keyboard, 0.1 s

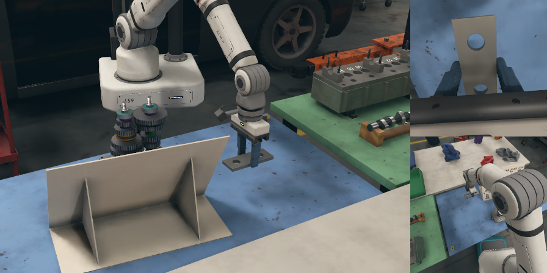R 127 778 1301, 0 100 -1, -51 1 86, 49. Base. Camera 902, 1 48 88, 100 -2 0

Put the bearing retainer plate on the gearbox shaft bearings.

> a17 r17 w11 x17
